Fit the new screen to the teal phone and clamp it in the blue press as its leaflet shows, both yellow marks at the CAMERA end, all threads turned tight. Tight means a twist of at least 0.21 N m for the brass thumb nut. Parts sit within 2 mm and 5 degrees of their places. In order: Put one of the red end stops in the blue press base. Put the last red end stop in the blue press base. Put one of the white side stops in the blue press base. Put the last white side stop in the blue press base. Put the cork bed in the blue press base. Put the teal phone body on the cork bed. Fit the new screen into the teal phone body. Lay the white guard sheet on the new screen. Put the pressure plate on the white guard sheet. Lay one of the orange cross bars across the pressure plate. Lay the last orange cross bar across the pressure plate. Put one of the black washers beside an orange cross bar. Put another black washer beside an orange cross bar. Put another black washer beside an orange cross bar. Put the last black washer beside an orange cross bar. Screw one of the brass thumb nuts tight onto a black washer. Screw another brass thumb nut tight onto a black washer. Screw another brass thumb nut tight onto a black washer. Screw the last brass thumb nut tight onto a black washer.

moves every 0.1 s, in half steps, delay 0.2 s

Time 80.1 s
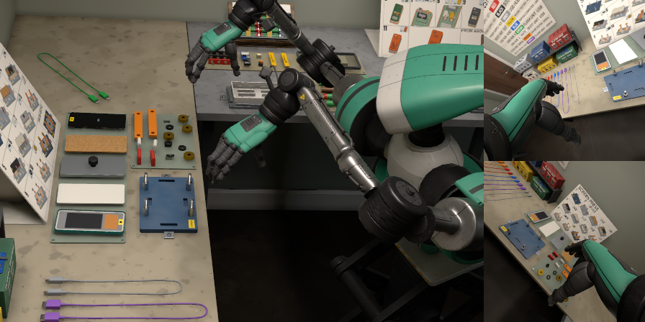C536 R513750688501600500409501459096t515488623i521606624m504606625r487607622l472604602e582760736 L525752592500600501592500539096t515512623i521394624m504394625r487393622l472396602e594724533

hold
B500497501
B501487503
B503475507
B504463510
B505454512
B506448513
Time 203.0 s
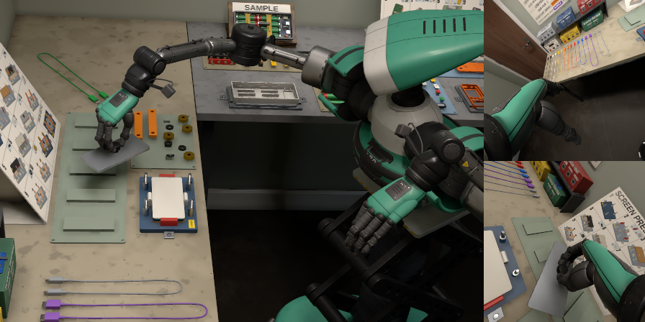C536 R457787657501600500427501432016t514532624i524562625m507564625r490543556l478542551e532750732 L593752545500600501588500547096t515512623i521394624m504394625r487393622l472396602e684750542

R544498474500460500500
R544498474500460500500
R544498474500460498500t503517495
R546498474500460498500e499500496
R548498473500462500500
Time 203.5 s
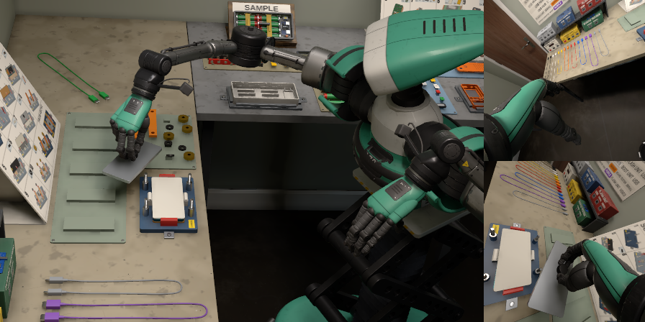C536 R468787651501600501456501410016t514532624i524562625m507564625r490543556l478542551e532752733 L593751545500600501588500547096t515512623i521394624m504394625r487393622l472396602e684750542

R550498471500462500500
R552502471500460498500
R555506468500460498500
R557512468500462500500
R546526474500470500500
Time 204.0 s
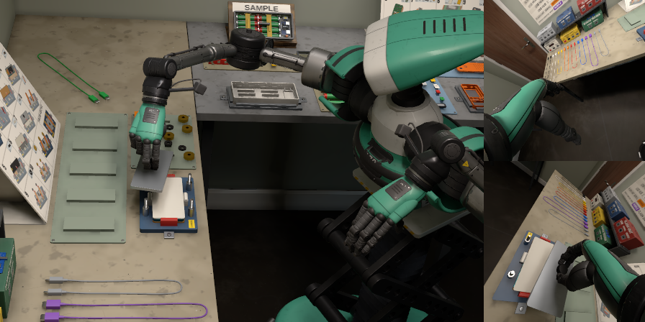C536 R481787644501600501490501401016t515532624i524562625m507563625r490543556l478542551e531753731 L593751545500600500588500547096t515512623i521394624m504394625r487393622l472396602e684750542

R532538484500478500500
R515538493
R504530499e500506502
R500516502e500500502
Re500498502
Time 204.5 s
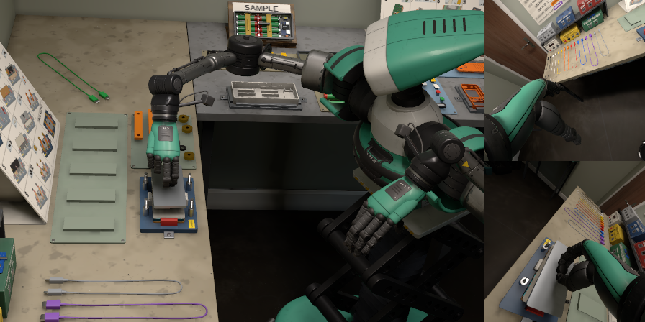C536 R489795639501600501510501401016t515532624i524562625m507563625r490543556l478542551e531757729 L593752545500600501588500547096t515512623i521394624m504394625r487393622l472396602e684750542

R502498500
hold
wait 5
R502500500t503518494i498492498m499491497
R502504498498502498500
R503506495498504498500
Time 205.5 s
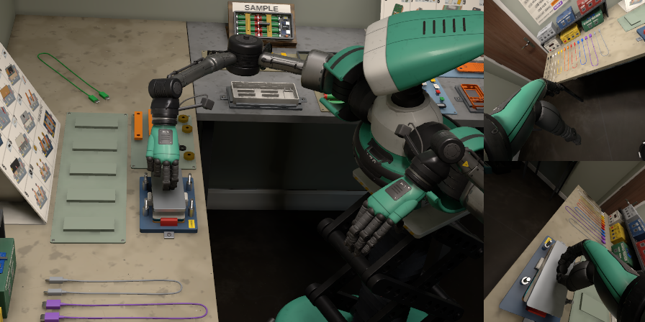C536 R489797639501600501510501400016t515532624i524562625m507563625r490543556l478542551e531757730 L593751545500600501588500547096t515512623i521394624m504394625r487393622l472396602e683751542

R502508498500504498500
R502510500
R500508500
R500506500
R500504500
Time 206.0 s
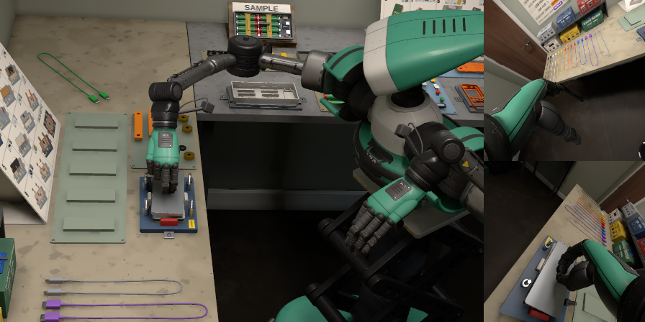C536 R490799638502600500508500400016t516532624i524563626m506563626r490543556l478542551e531758730 L593751545500600501588500547096t515512623i521394624m504394625r487393622l472396602e683751542

hold
R502502500t501518494
R502502500
hold
hold
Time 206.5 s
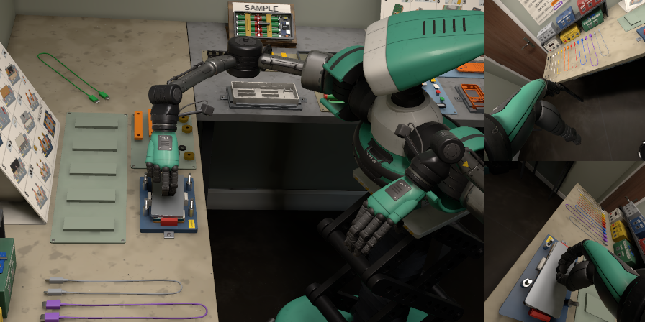C536 R490801638502600500508500400016t516532624i524563626m506563626r490543556l478542551e531758730 L593751545500600501588500547096t515512623i521394624m504394625r487393622l472396602e683751542

R500500502t501516495m500492497
Rt500507498i499496499m500496499
Rt500499500i500501500m500501500
Rt500499500
Rt500499500i500502500m500502500
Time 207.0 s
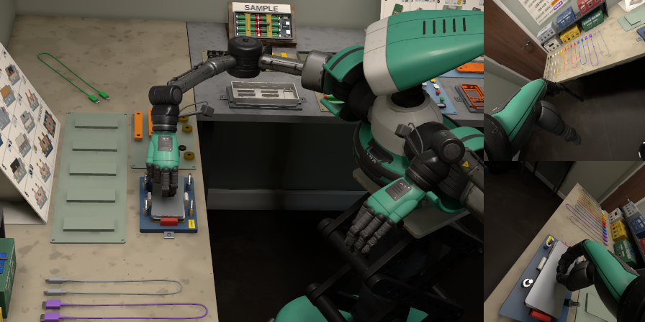C536 R490801638502600500508500400016t515532624i524563626m506563626r490543556l478542551e531759730 L593751545500600501588500547096t515512623i521394624m504394625r487393622l472396602e683751542

Rt500498500i500502500m500502500
Rt500496500i500504500m500504500
Rt500492500i500507500m500507500r500498503l501498502
Rr500497504l500499503
Ri500503500r500498506l501498506
Rl500499503
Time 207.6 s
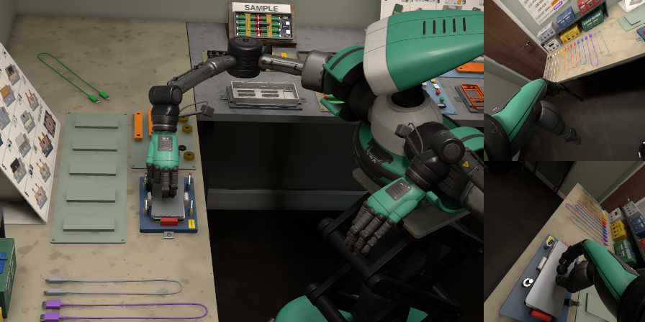C536 R490801638502600500508500400028t515526624i524569626m506569626r490542557l478542551e531759730 L593751545500600501588500547096t515512623i521394624m504394625r487393622l472396602e683751542

Rm500500499l501498503
Rr500500502l501499503
Rr500500502
Rr500500502
Rr500500502
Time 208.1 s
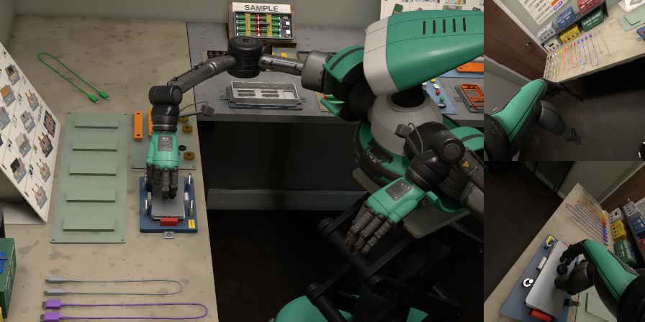C536 R490801638502600500508500400035t515522624i524572626m506572625r490540564l479539558e531759730 L593751545500600501588500547096t515512623i521394624m504394625r487393622l472396602e683751542

Rl500500501
Rt500501500i500498499
Rt500505500i500494499m501496500
Ri500495500
Rt500504500i500496500m500496500
Rt500504500i500496500m500496500
Rt500504500m500496500
Rt499500500i500501500m500501500
